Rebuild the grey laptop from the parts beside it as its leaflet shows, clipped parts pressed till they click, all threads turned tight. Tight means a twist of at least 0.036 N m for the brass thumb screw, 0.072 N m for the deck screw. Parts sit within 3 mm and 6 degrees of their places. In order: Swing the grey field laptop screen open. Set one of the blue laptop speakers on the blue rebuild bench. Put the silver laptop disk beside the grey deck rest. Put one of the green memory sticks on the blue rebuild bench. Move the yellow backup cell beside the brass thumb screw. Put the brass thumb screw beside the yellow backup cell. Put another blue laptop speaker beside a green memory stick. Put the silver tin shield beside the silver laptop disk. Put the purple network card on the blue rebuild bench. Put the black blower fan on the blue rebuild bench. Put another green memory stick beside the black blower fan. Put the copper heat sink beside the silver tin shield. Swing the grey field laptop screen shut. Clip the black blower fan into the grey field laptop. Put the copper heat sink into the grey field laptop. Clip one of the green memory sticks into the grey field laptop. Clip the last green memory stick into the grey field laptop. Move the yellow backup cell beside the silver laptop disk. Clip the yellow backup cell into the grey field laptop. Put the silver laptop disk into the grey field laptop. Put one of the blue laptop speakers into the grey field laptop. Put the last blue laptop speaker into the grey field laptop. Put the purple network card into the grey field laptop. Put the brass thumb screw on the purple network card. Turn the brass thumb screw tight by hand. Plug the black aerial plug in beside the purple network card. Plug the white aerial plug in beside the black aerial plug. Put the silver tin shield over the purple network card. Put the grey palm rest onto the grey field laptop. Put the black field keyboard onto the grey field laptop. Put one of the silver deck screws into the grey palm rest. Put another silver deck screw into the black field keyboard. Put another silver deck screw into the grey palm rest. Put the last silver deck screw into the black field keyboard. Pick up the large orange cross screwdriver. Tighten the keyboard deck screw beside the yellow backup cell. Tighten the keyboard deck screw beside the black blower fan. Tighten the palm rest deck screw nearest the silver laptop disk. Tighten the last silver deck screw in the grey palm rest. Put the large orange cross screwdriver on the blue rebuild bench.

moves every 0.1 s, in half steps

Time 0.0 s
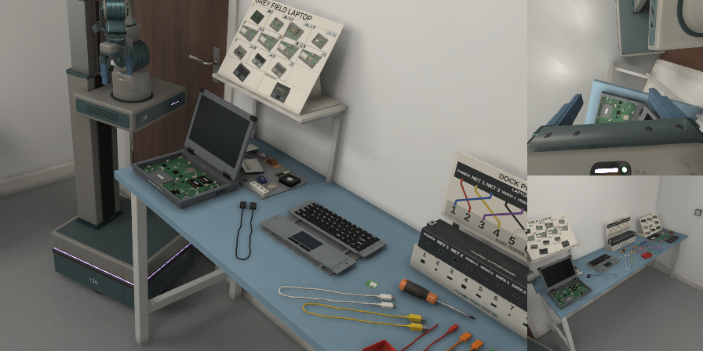C529 R395678728499600500549500587110e375588808

hold
B497500496
B490500487
B479500474
B468501460
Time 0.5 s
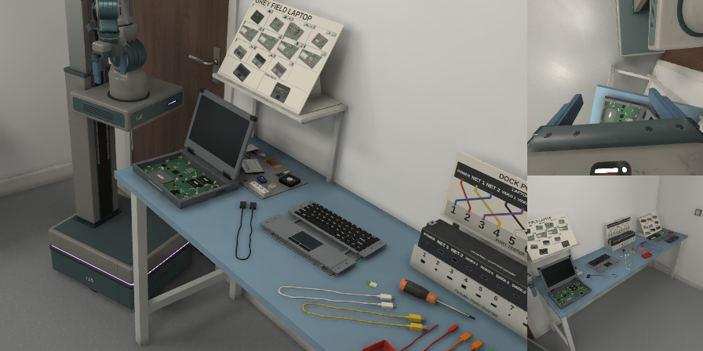C529 R386678730499600500553500585110e372588810

B458502448
R497500501 B451503439
R497500501 B445503433
B440504427
B437505423
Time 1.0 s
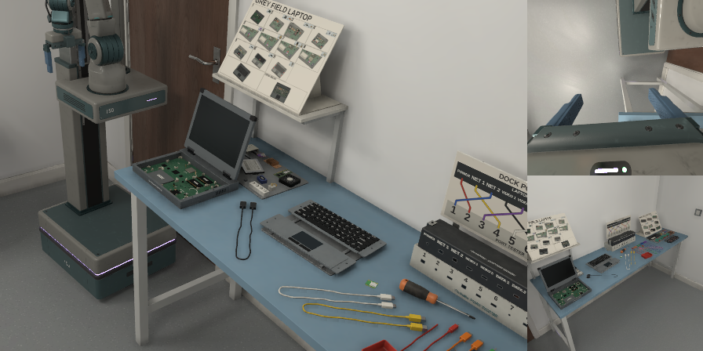C529 R343678748499600500572500569110e350588827

B436505422
B437505425
B440504429
B445504434
B452503443
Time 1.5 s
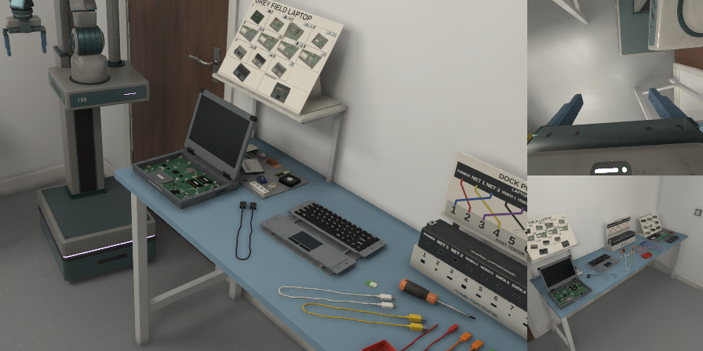C529 R301678779499600500588500548110e329588855

B460502452
B469502464
B479501475
B490501489
R504500497 B499501495
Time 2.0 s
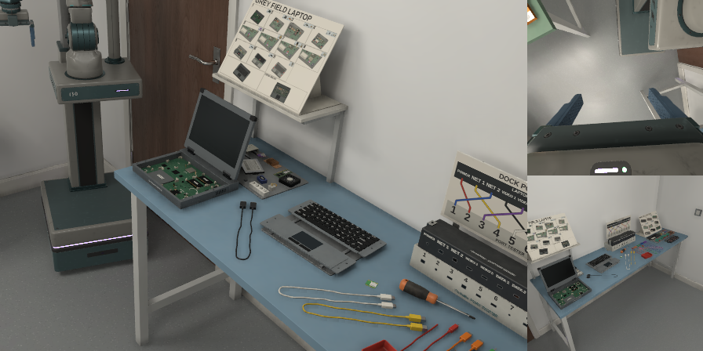C529 R288678794499600500592500539110e322588869

B505501488
B509501474
B512500460
R498500499 B515500449
B518500440
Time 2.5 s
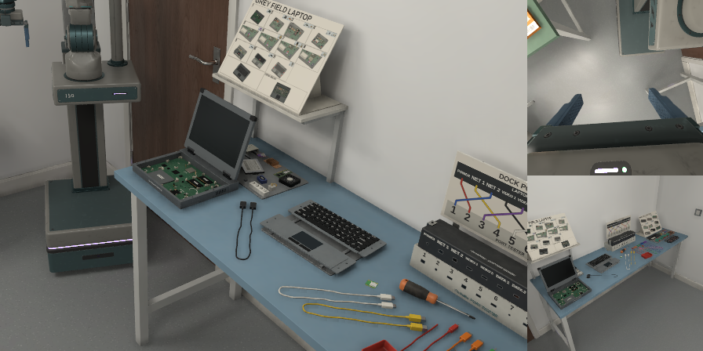C529 R282678793499600501596500528110e324588865

B520499433
B523499425
R499500502 B525499420
B526498416
B526498412
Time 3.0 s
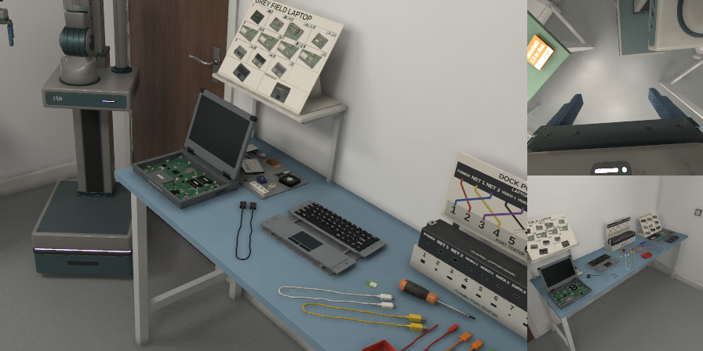C529 R267678796499600501600500502110e326588854

B526498412
R498500499 B526498416
B526498418
B524498424
B521498431
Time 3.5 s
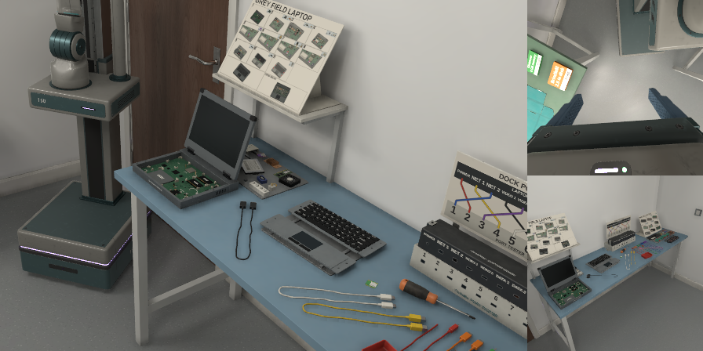C529 R252678804500600501596500474110e325588843

B519498440
B516499451
R501500498 B512499462
B509499474
B505499485
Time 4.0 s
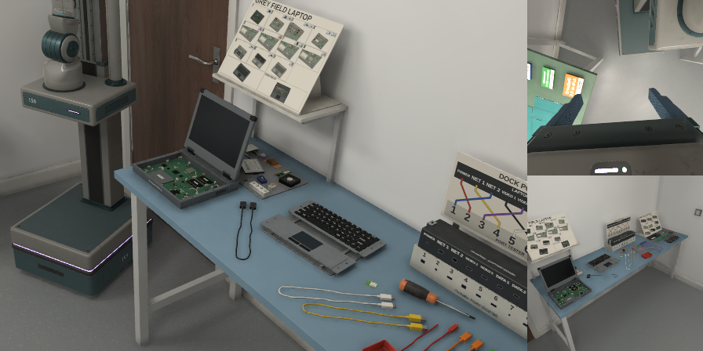C529 R246678809500600501591500459110e323588836

R501500498 B503499497
B503499504
R500500500 B507499508
B512499510
B517499513
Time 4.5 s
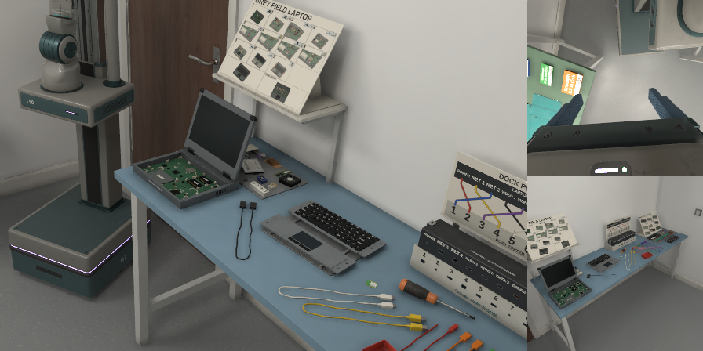C529 R244678805500600501592500461110e322588833

B522500516
B526500520
B530500522
B533500524
B537500528
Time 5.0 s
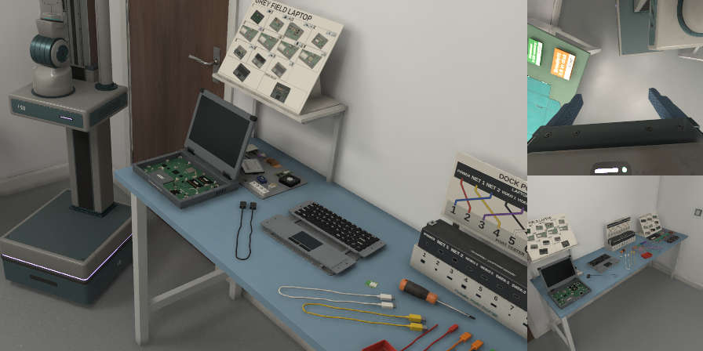C529 R241678784500600501594500467110e317588820

B541501531
B545501534
B549501535
R501500498 B552502537
B555502541
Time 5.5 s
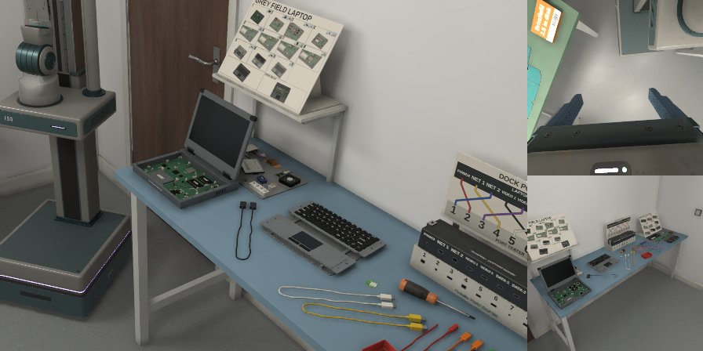C529 R238678750500600501598500479110e309588796

B559502542
B562502542
B564503546
B566503548
B568504548
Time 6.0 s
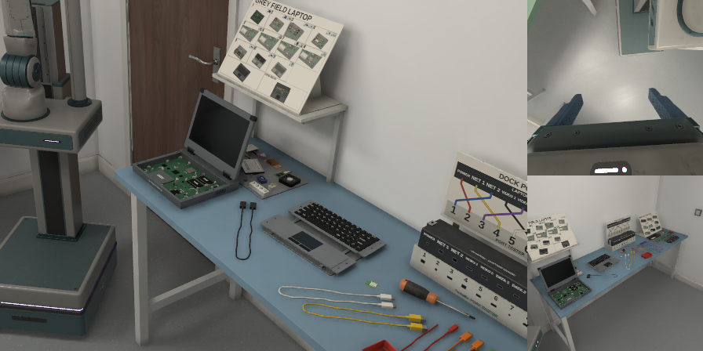C529 R241678705500600501600500495110e304588762

B570504548
B572504549
B574504548
B575504550
B576504550
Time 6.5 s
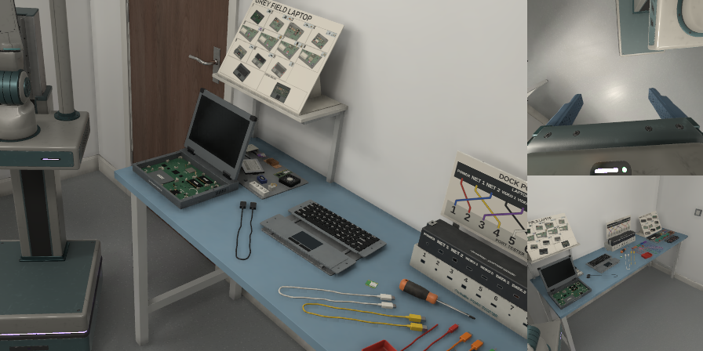C529 R254678654499600501599500514110e305588722

B576504550
B577504551
B577504552
B577504551
B577504551
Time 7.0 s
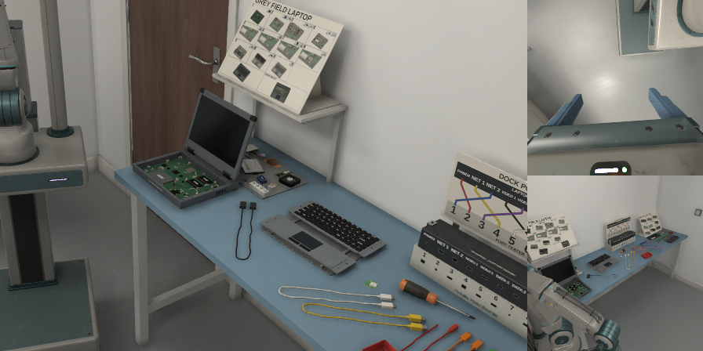C529 R277678604499600501595500533110e314588681

B576504550
B575504550
B574504549
B573504548
B572504547
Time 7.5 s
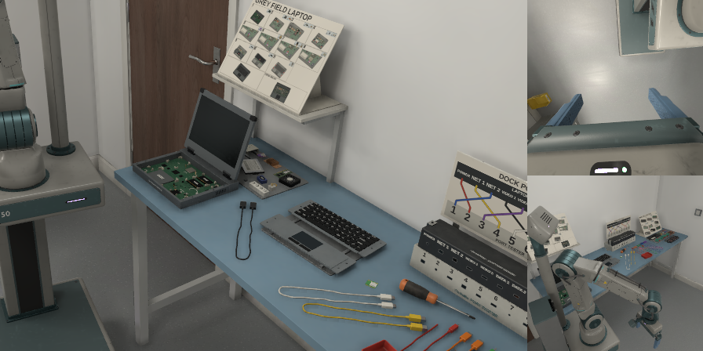C529 R308678560499600501587500550110e330588643

B570504546
B568504544
B565503542
B562503540
B560503539
